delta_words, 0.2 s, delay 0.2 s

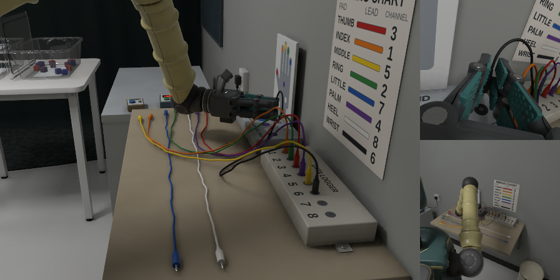R 150 313 960, 93 0 -37, -37 1 -93, 10. Base. Camera 1219, 0 38 92, 100 0 0

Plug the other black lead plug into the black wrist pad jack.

R left 1 down 4 near 1 tipaway 0 close 10 B500500500
